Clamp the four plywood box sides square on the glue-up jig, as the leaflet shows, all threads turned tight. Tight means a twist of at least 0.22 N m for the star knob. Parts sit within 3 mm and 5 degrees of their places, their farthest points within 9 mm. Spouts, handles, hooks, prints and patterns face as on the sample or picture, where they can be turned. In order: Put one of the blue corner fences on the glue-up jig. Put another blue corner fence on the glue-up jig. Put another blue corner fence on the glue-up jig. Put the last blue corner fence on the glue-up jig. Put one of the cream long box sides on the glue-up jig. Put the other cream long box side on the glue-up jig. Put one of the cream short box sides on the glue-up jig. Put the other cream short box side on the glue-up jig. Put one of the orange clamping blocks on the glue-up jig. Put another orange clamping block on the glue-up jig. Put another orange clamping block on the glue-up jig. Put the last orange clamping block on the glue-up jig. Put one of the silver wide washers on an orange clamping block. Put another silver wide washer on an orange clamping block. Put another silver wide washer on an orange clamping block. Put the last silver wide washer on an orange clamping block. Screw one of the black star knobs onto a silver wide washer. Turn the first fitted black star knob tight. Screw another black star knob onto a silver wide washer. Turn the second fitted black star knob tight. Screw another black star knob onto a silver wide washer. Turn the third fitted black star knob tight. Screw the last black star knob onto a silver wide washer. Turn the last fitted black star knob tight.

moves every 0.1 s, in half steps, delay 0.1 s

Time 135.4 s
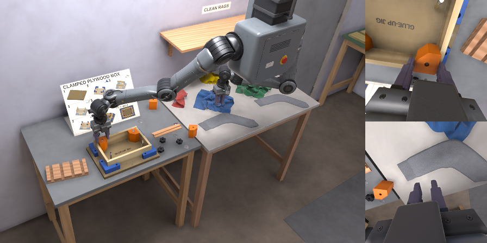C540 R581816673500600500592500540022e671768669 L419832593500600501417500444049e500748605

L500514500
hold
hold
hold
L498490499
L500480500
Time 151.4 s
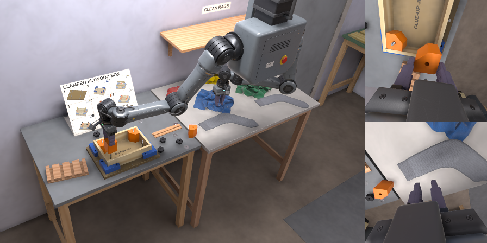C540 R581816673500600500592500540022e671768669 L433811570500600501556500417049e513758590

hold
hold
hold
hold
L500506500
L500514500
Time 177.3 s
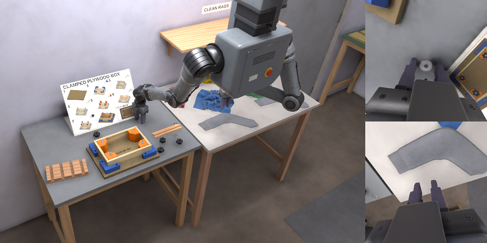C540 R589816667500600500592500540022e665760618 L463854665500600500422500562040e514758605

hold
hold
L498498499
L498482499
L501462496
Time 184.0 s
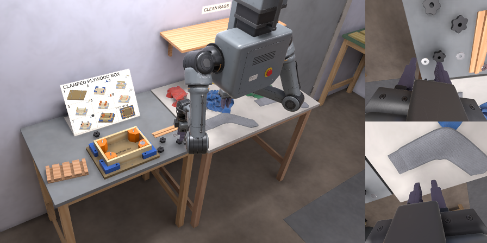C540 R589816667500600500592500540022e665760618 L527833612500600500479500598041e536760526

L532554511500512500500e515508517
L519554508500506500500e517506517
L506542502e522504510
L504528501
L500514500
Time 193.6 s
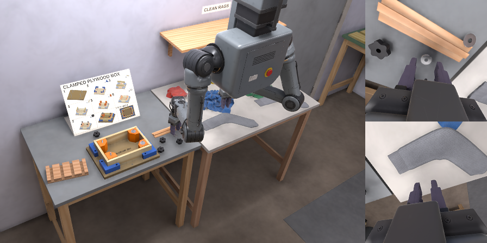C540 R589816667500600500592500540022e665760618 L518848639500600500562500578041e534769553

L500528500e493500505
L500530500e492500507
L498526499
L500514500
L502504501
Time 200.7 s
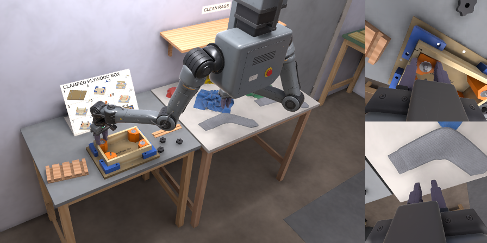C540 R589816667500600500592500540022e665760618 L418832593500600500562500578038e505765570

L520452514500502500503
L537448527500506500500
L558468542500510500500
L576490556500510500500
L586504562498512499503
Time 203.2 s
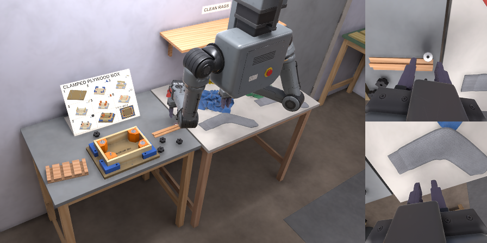C540 R589816667500600500592500540022e665760618 L516842666500600500591500541041e528769579

L503534503
L499516502
hold
hold
L498500499500496500500
L498500499500492500500
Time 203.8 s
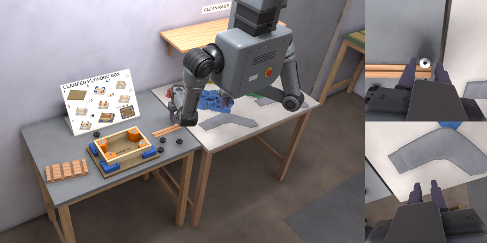C540 R589816667500600500592500540022e665760618 L517847667500600500591500540041e528768580

L498500499500490500500
L500500500500492500500
L500500500
hold
hold
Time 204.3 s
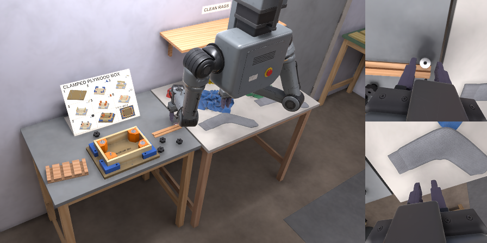C540 R589816667500600500592500540022e665760618 L517847667500600500589500546041e528768580

L501500496493496497500
L502500494485492490500
L504500495476490486500
L505500491470488483500
L505498491476490486500
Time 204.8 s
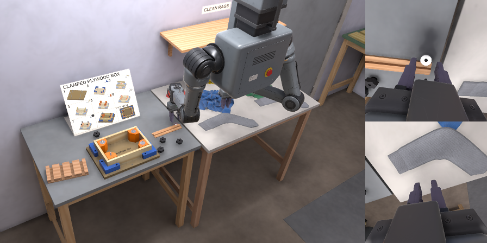C540 R589816667500600500592500540022e665760618 L517847665509599486586500552041e530767586

L503498493485494490500
L501500496491498495500
hold
L502500501
hold
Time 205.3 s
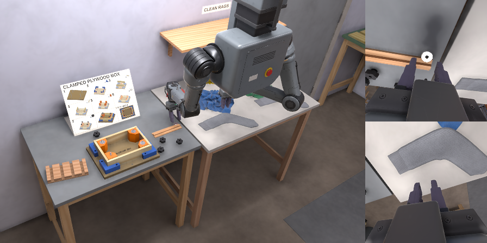C540 R589816667500600500592500540022e665760618 L518847664516596476583500555041e530765594

hold
hold
L500514500500498500493
L500528500
L500530500500498500500
L499526502
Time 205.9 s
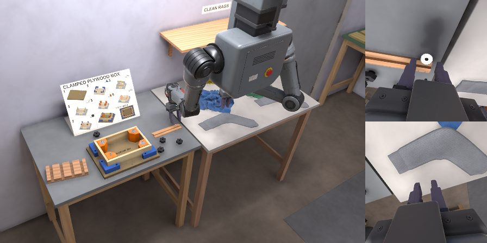C540 R589816667500600500592500540022e665760618 L518850664516596476583500556041e530764595

L498516499
hold
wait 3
L500500500500500500466
hold
hold
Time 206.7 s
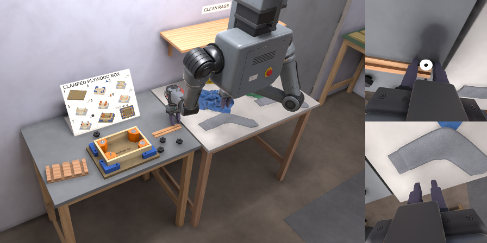C540 R589816667500600500592500540022e665760618 L518853664516596477583500556034e529764596

hold
hold
hold
L500492500
L500476500
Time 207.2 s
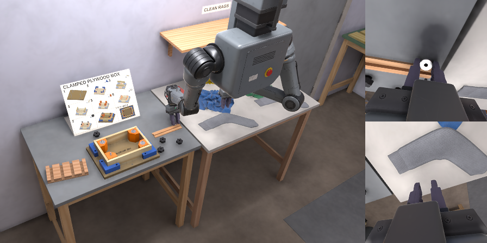C540 R589816667500600500592500540022e665760618 L518853664516596477583500556026e529764596

L500450500
L500420500
L493406492502500501500
L481408479503500503500
L465424461506500505500
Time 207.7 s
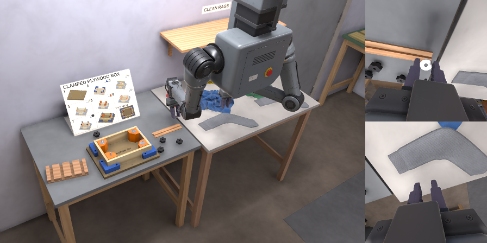C540 R589816667500600500592500540022e665760618 L517837664515596478582500557026e532766590

L449448446512500510500
L436472433516500513500e510514421
L429490425517498511500e513508420
L428498424515496510500e512504422
L429500425512494510500e514500432
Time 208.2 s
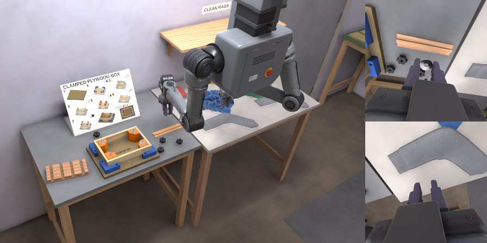C540 R589816667500600500592500540022e665760617 L503824648507599490582500557026e535770571

L429502425511490509500
L429502425509488508500
L431500423505484507500
L432500422502480504500
L432500422500478500500
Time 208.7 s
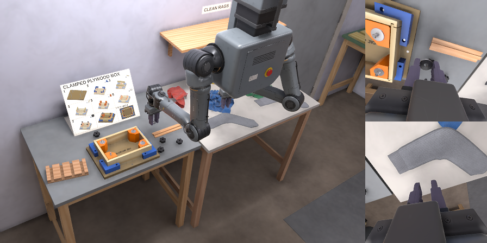C540 R589816667500600500592500540022e665760617 L482824625500600500575500566026e542769557

L432500422500478500500
L431500423499478502500
L432500422499476502500
L432498422500476500500
L432500422500476500500
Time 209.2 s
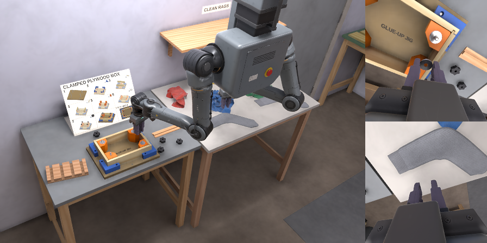C540 R589816667500600500592500540022e665759618 L465824605500600500560500580026e544769561

L431500423497478500500
L430498421497478500500
L432498422499476502500
L434500423500476500500
L440502431500480500500
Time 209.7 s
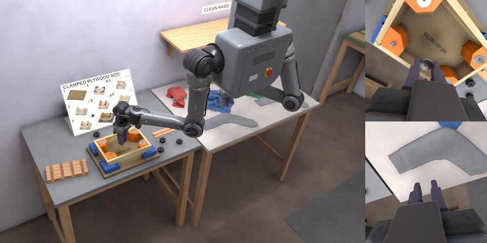C540 R589816667500600500592500540022e665759618 L446824583500600500541500591026e535770566

L450502444499484502500
L466508462499488502500
L482516481
L495516493
hold
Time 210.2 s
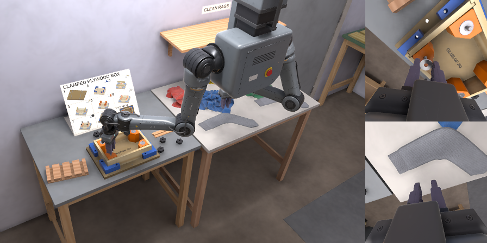C540 R589816667500600500592500540022e665760618 L434827570500600500528500596026e525769566

hold
hold
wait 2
L500506500
L500512500
L500514500
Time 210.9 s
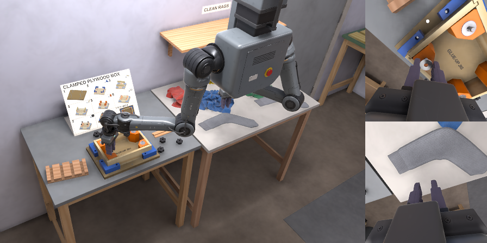C540 R589816667500600500592500540022e665760618 L434828570500600500529500596026e525769566

L500512500
hold
L500502500
hold
hold
L500508500
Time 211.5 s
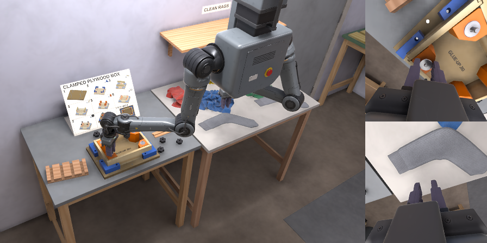C540 R589816667500600500592500540022e665760618 L434830570500600500529500596026e525769565

L500514500
L500514500
L499510502
hold
L500502500
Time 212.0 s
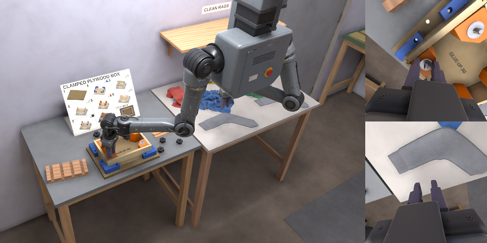C540 R589816667500600500592500540022e665760618 L434833570500600500529500596026e524769565

hold
hold
L500500500500500500511
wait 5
L500498500
L500486500
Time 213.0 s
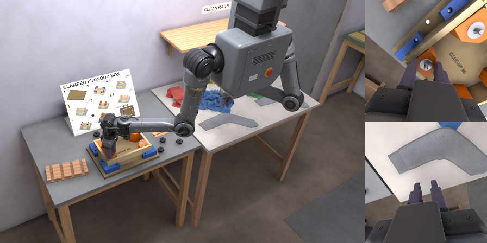C540 R589816667500600500592500540022e665760618 L434833570500600500529500596037e524769565

L500472500500502500500
L500454500500512500500
L500442500500526500500
L500454500500544500500
L500476500498558499500
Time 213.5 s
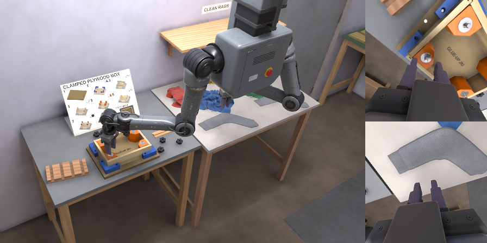C540 R589816667500600500592500540022e665759618 L434822570499600500542500591037e525769567

L502490501498566499500
L500496500500568500500
L500500500500560500500
L500502500500548500500
L500500500500532500500
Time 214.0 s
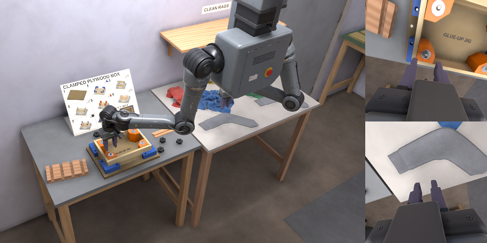C540 R589816667500600500592500540022e665760618 L434820570500600500585501552037e524769569

L500500500501518498500
L500500500501508498500
L500500500500502500500
hold
hold
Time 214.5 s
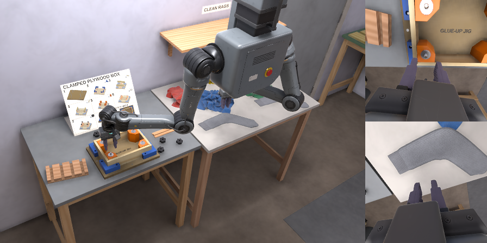C540 R589816667500600500592500540022e665760618 L434820570500600500591500541037e523769570

L499500502 B499501499
B495509490
B489522474
B482535458
B478543449
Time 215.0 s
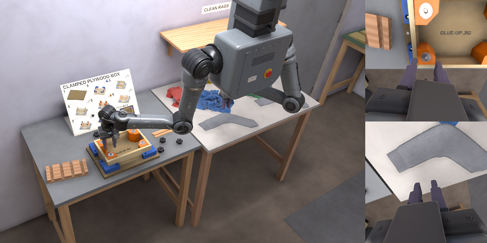C540 R590815663500600500593500537022e664760610 L432821572500600500593500538037e520769568

B478544448
B481538455
B486526468
B494511485
hold
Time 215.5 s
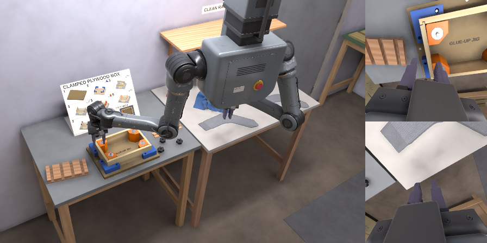C540 R590816639500600500598500520022e654759575 L418820577500600500598500521037e505769559

hold
hold
hold
hold
hold
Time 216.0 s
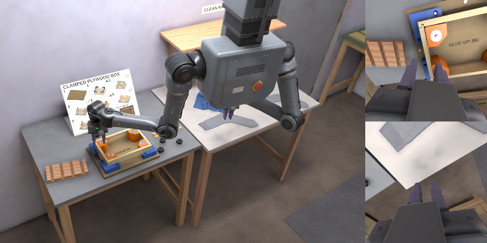C540 R590816640500600500598500520022e654760576 L419820578500600500598500521037e505769559

L498502509500488500520
L495504519500474500500
L490508535500452500500
L483510550500428500500
L478512565500408500500
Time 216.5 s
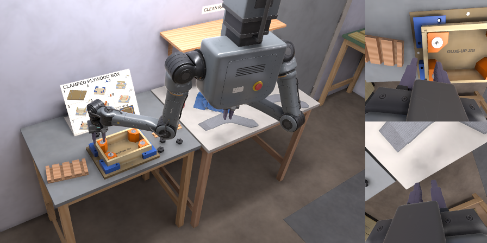C540 R590816640500600500598500520022e654760576 L417822584500600500588500547050e502769558

L476514574500398500500
L477516576500392500500
L477514576502392501500
L477514576502392501500
L478516578500392500500
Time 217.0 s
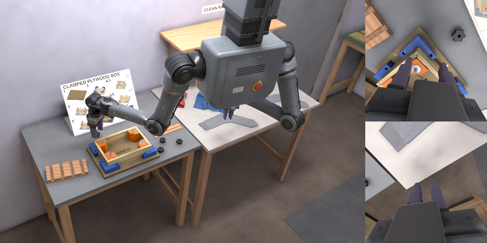C540 R590816640500600500598500520022e654759576 L411826602500600500519500598057e492767563

L479514573500396500500
L479516568500402500500
L483528556500420500500
L487542541499440502500
L493556525499462502500
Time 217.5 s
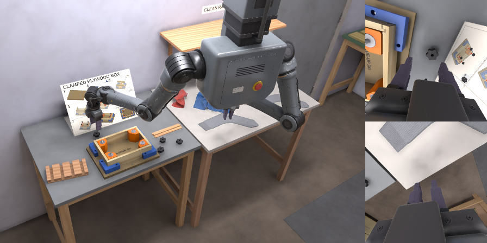C540 R590816640500600500598500520022e654759576 L405832622500600500428500570057e480757583

L497560513502480501500
L499548507
L500532503
L500516500500500500500
hold
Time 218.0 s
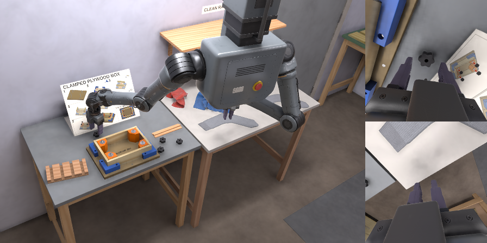C540 R590816640500600500598500520022e654759576 L404844625500600500419500559057e476753588

hold
L498508499500500500494
L497518500500498500500
L497524500
L500526500
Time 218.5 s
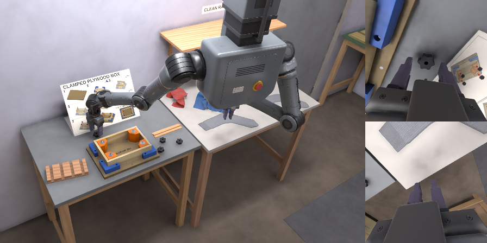C540 R590816640500600500598500520022e654760576 L404847625500600500419500558057e474751589

L500522500
L500516500
hold
L502502501
hold
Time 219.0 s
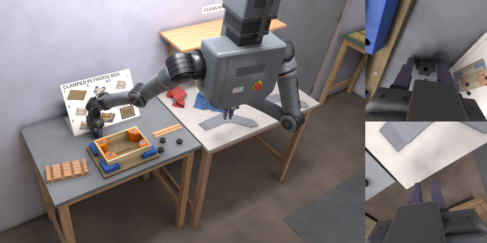C540 R590816640500600500598500520022e654759576 L404852625500600500419500558051e470748589

hold
hold
hold
L500502500
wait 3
L500500500500500500460
L500500500500500500460
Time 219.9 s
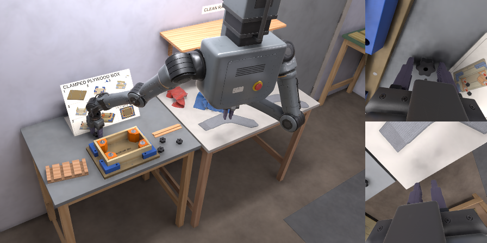C540 R590816640500600500598500520022e654760576 L404852625500600500419500558051e470748589

L500500500500500500460
hold
L500500500500500500460
L500500500500500500467
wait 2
L500492500
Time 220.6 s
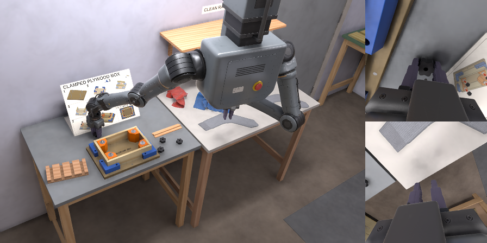C540 R590816640500600500598500520022e654760576 L404852625500600500419500558033e470748589

L501476498
L503452493499496502500
L507426485499492502500
L514416470498484499500
L523422449498474499500
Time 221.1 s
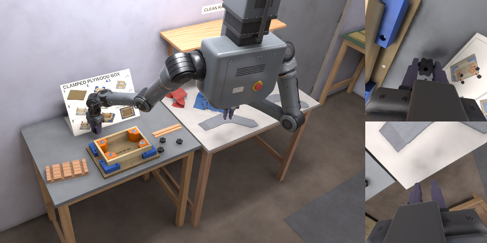C540 R590816640500600500598500520022e654760576 L405839623499600500416499555033e481757585

L531438433500466500500
L540456422501460498500
L541466417500456497500
L535470418498458499500
L531478430498464499500e517516421
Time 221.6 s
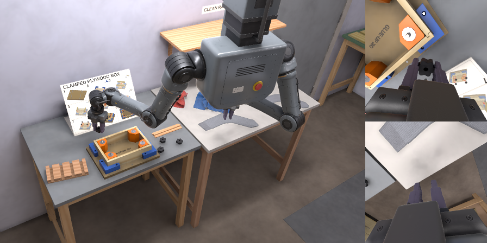C540 R590816640500600500598500520022e654760576 L415825603499600501403499522033e490766564

L524486445498472499500
L515496463498480499500
L505508481500490500500
L503514493500496500500
hold
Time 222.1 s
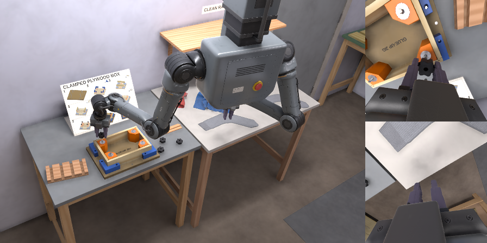C540 R590816640500600500598500520022e654759576 L419823592500600500400500503033e493767557

hold
hold
hold
L499508502
L499516502500496500500
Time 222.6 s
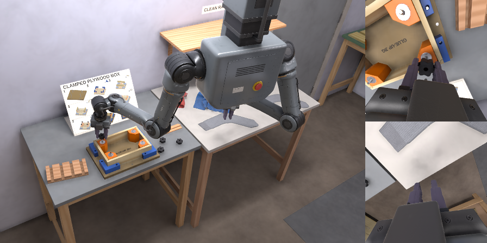C540 R590816640500600500598500520022e654759576 L419824592500600500400500503033e494767557

L499516502500470500500
L500510500500444500500
L500508500500424500500e495498516
L500508500500414500500e500500510
L501508498500416500500e502500510
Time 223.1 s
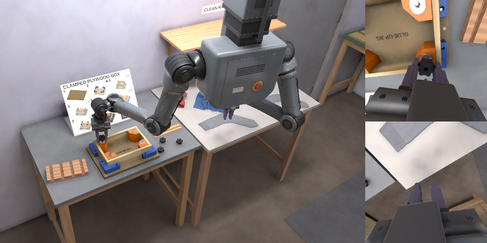C540 R590816640500600500598500520022e654760576 L419828592500600500410500457033e494767563

L500506500500424500500e504498511
L499508502500440500500
L500510500500458500500e503500513
L500506500500478500500e503502503
hold
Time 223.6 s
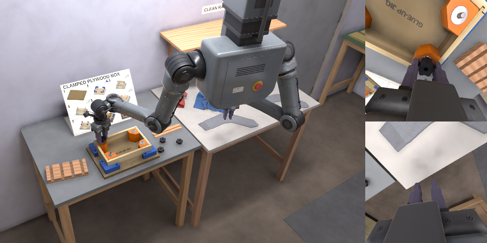C540 R590816640500600500598500520022e654760576 L419829592500600500444500417033e494767565

hold
hold
L500504500500542500500
L500504500500592500500
L500504500500616500500
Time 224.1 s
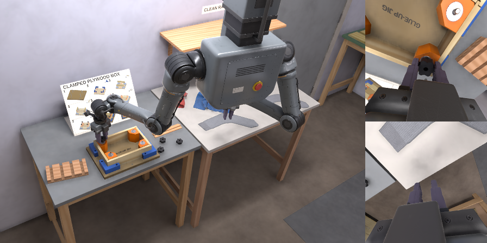C540 R590816640500600500598500520022e654760576 L419829592500600500428500431033e495767564

L500504500500620500500
L500504500500620500500
L500504500500622500500
L500504500500622500500
L500504500500622500500
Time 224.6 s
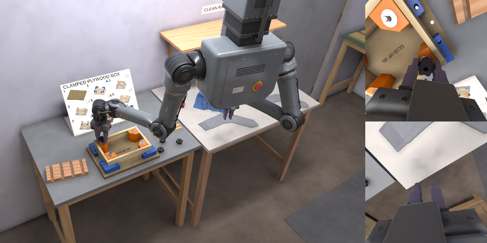C540 R590816640500600500598500520022e654760576 L419829592500600500410500544033e501769558

L500504500500622500500
L500506500500620500500
L500506500500620500500
L500506500500622500500
L500506500500622500500
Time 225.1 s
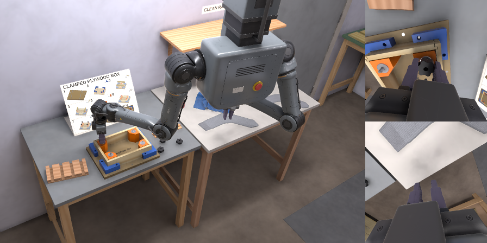C540 R590816640500600500598500520022e654760576 L419830592500600500501500600033e503769557

L500506500500620500500
L500506500499620502500
L500506500499622502500
L500504500500622500500
L500504500500622500500
